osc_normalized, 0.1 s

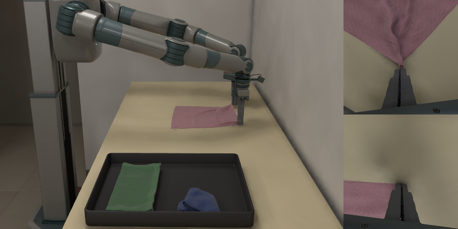R 779 -133 13, 0 0 -100, -1 -100 0, 3. L 784 120 25, 0 0 -100, -70 71 0, 2. Base. Camera 518 -1888 653, -3 94 -33, 100 3 -1

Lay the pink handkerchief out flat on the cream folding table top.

[0.001, -0.007, 0.000, 0.001, 0.001, 0.007, 0.90, 0.001, 0.002, -0.001, 0.000, 0.000, 0.000, 1.00, 0.000, 0.000, 0.000]
